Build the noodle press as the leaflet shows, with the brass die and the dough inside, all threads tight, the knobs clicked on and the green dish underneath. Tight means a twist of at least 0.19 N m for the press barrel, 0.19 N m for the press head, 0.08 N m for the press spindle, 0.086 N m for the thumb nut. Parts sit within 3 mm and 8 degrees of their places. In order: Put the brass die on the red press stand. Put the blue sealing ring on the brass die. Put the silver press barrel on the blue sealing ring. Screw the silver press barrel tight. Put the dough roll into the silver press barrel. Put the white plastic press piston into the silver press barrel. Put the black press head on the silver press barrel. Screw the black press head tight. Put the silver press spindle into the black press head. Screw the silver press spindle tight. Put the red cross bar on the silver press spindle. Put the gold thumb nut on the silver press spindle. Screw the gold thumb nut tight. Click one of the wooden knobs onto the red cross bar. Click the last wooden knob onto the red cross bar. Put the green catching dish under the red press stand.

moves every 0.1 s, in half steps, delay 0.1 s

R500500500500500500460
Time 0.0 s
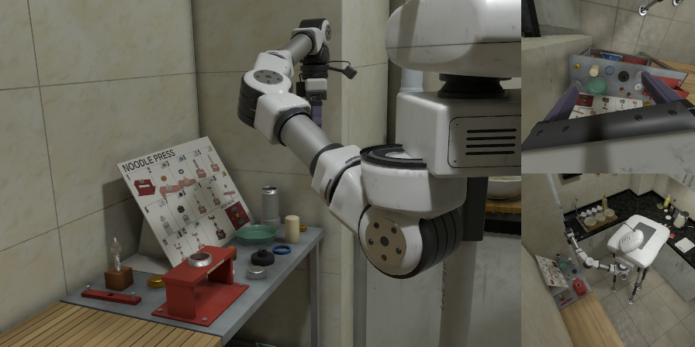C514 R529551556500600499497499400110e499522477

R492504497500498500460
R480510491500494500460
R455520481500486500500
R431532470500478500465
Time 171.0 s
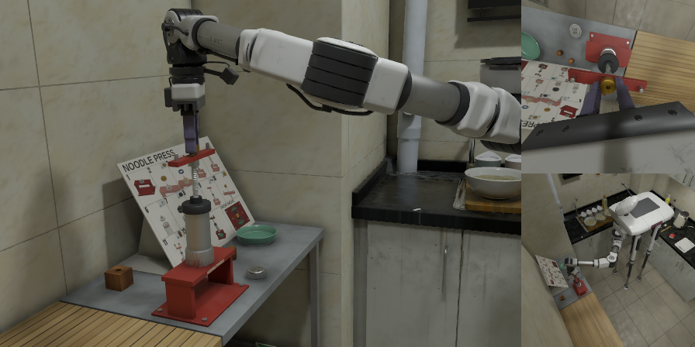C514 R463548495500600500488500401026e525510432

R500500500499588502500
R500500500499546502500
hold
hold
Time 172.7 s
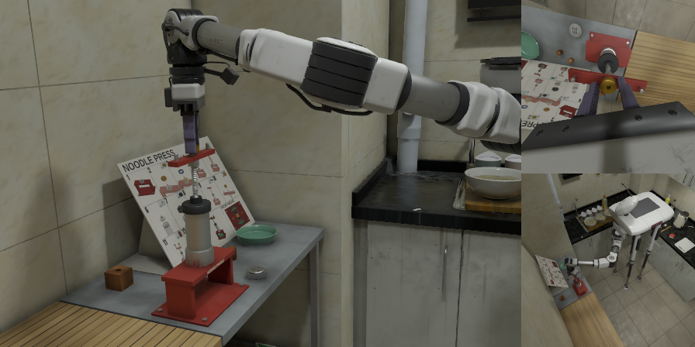C514 R463548495500600500499500400034e525510433

R500500500503386499500
R500500500502386501500
R500500500500388500500
R500500500500388500500
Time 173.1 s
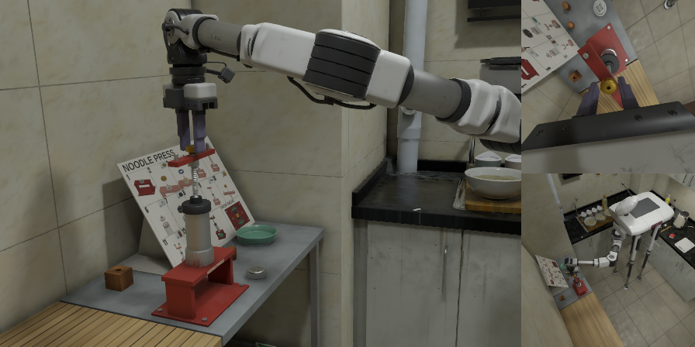C514 R463548495500600500579500438034e526508432

R500500500501388498500
R500500500503388499500
R500500500502388501500
R500500500500388500500
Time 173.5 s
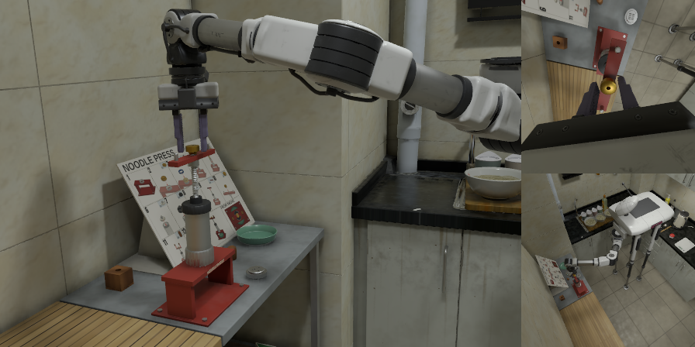C514 R463549495500600500599500514034e527505433

R500500500500386500500
R500500500500386500500
R500500500500388500500
R500500500502388501500e501498498
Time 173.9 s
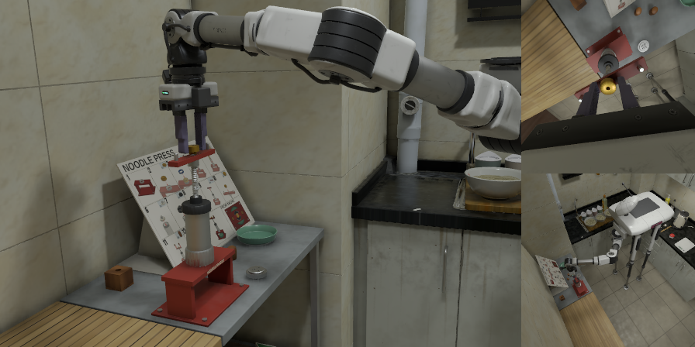C514 R463549495500600500558500581034e528501433

R500498500502388501500
R500500500503388499500
R500500500500388500500e499500502
R500500500500386500500
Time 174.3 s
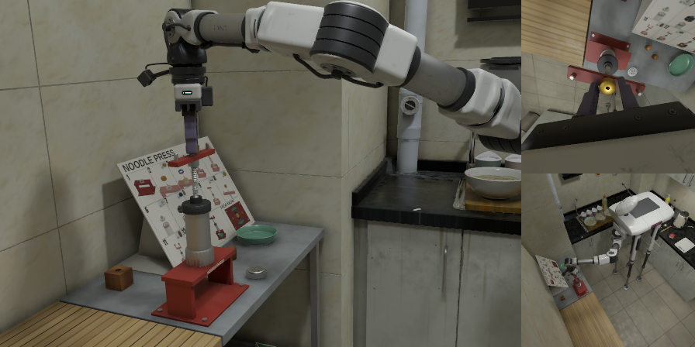C514 R463548495500600500482500598034e529499433

R500500500501386498500e502498501
R500498500500388500500e501504498
R500500500500388500500e499508497
R500502500500388500500
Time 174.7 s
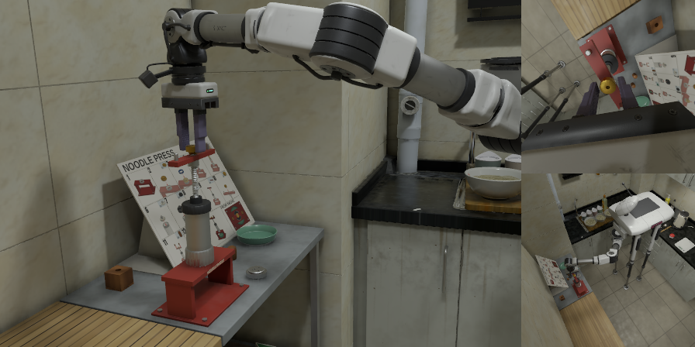C514 R463548495500600500416500555034e529499434

R500500500500388500500
R500498500502388501500
R500500500502410501500
R500500500501454498500
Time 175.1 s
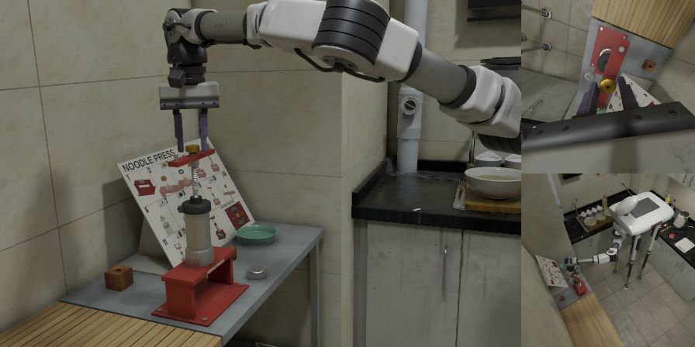C514 R463548495500600500402500478034e530497434

R500500500
R500500500500500500500
R500500500500500500485
hold
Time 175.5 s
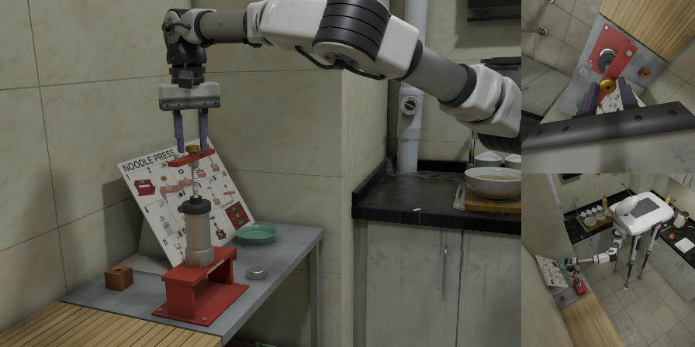C514 R463549495500600500405500467034e530496435

hold
hold
hold
hold
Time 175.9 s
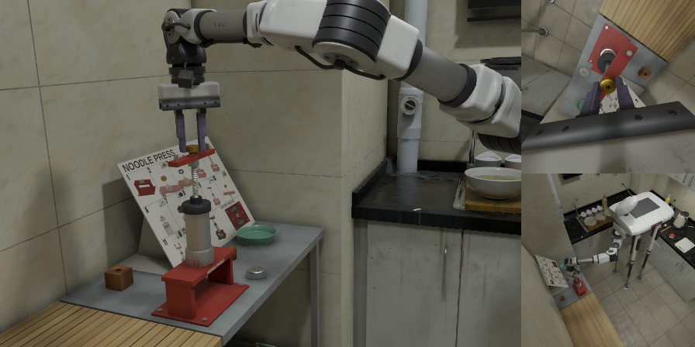C514 R463548495500600500406500467026e530496435

R500500500500524500500
R500500500500568500500
R500500500499600502490
R500500500499610502500
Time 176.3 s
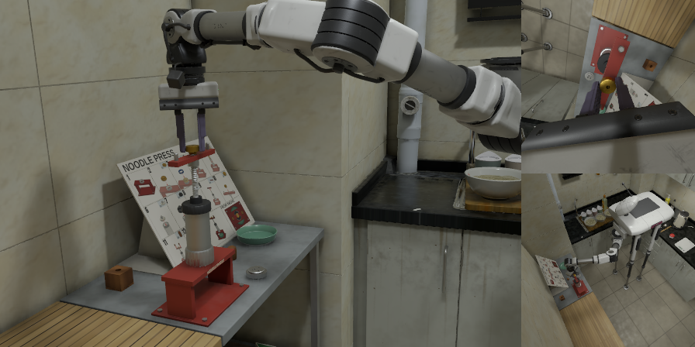C514 R463548495501600500400501498026e530497434

R500500500500612500500
R498500499500612500500
R498500499499612502500
R498500499499612502500
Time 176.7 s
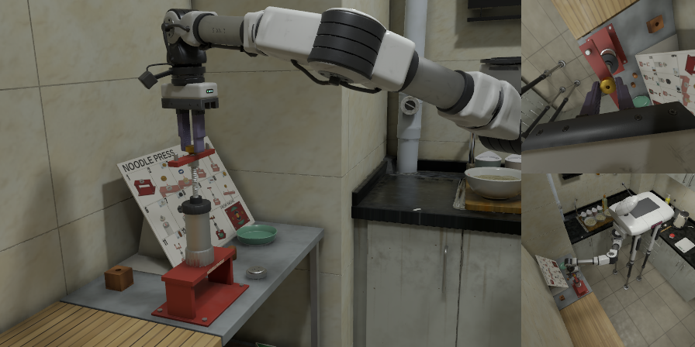C514 R463548495501600500429501570026e528501433

R498500499499612502500
R500500500500612500500
R498500499500612500500
R497500501500612500500
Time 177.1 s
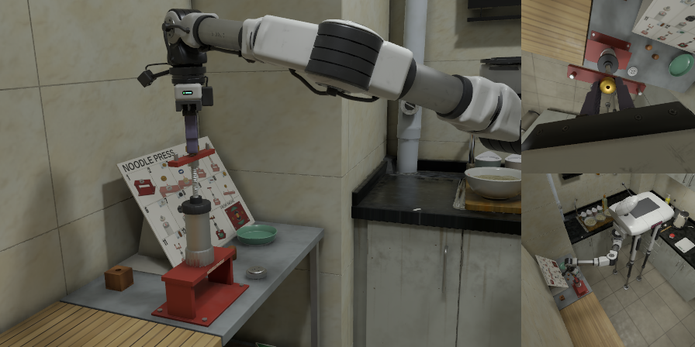C514 R464549495500600500501500600026e527505433

R499500502499612502500
R499500502499612502500
R499500502499612502500
R499500502500612500500
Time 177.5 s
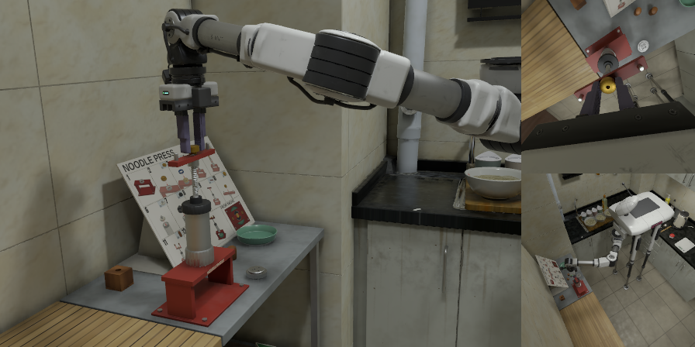C514 R463549495500600500573500569026e526508432

R499500502500612500500
R499500502499612502500
R499500502499614502500
R499500502499614502500
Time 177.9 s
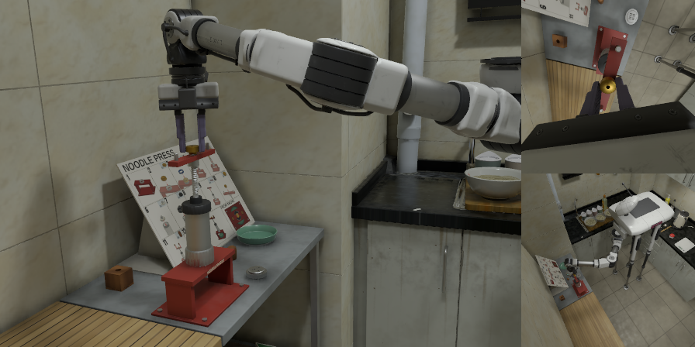C514 R463549495500600500600500495026e525510432

R499500502500612500500e502494501
R501500503500612500500
R502500501499612502500
R502500501499612502500
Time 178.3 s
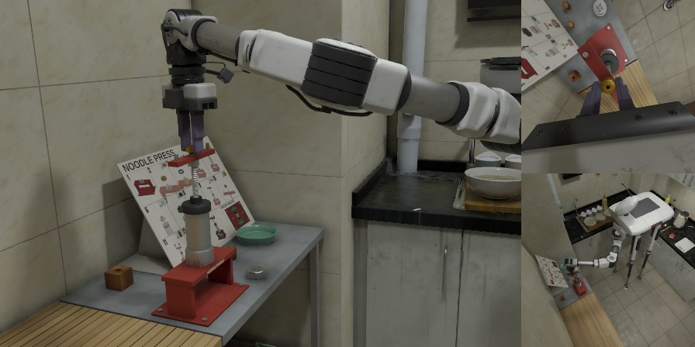C514 R463549495500600500565500424026e525511433

R500500500500612500500
R502500501500612500500e502488501
R502500501498612499500
R500500500497612501500
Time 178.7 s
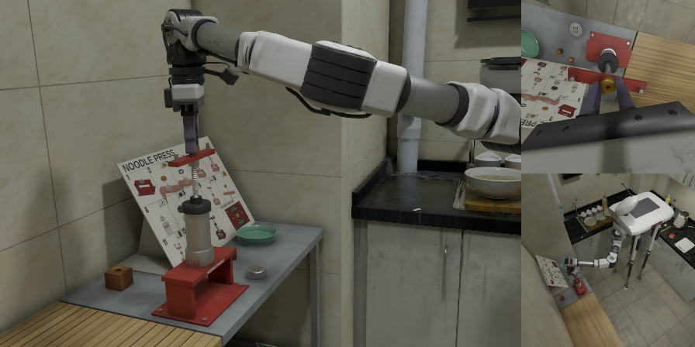C514 R463549495500600500491500400026e525511432

R500500500500590500500
R500500500500546500500
hold
hold
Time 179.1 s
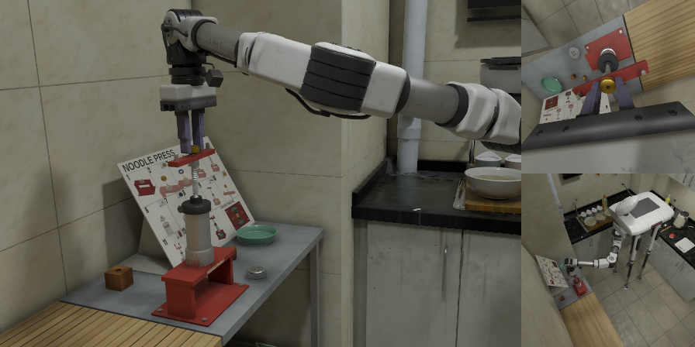C514 R463549495500600500444500417026e525512433

R500500500500500500510
R500500500500500500508
hold
hold
R500500500500492500500
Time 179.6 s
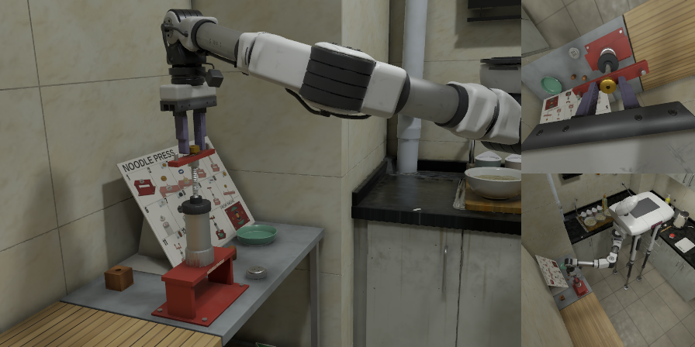C514 R463549495500600500444500417034e525512433

R500500500500456500500
R500500500500414500500
R500500500500392500500
R501500498500388500500
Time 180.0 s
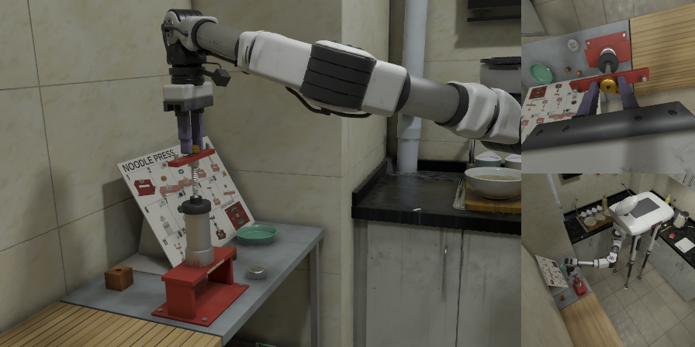C514 R463549495500600500462500407034e525511433

R501500498500388500500
R500500500502388501500
R500500500503388499500
R500500500501388498500e507480500
